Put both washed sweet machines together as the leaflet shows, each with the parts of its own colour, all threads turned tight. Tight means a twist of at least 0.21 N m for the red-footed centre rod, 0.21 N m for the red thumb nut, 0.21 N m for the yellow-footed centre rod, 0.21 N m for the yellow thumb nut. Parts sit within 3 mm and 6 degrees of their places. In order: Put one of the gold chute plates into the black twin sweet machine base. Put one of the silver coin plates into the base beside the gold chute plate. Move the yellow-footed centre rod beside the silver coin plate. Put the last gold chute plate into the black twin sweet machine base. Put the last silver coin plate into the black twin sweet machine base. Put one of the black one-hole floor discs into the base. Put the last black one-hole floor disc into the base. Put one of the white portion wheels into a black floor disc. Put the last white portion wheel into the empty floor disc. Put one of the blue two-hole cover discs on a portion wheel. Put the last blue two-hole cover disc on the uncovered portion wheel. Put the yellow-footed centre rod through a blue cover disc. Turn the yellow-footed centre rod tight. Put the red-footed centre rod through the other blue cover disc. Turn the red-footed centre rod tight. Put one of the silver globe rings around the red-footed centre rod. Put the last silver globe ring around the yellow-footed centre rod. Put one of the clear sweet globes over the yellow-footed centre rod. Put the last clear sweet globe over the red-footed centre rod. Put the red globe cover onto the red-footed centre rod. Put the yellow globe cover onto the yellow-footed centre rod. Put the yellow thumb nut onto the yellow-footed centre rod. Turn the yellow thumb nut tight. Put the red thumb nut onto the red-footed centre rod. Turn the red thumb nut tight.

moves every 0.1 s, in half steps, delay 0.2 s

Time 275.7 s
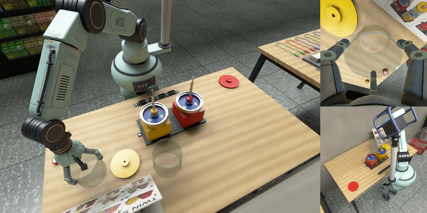C549 R419651306500600499408499461117t500431648i557533647m443532647e443540375

R518428520
R532414530
R543408540
R548408544
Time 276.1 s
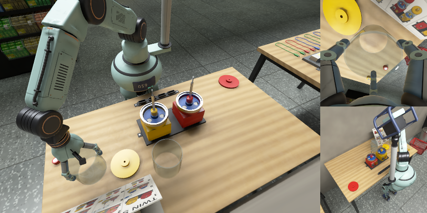C549 R421641308499600499408499461117t500431648i557533647m443532647e445533379

R551410548
R556412550501500498500
R556416550
R559416552m519491501
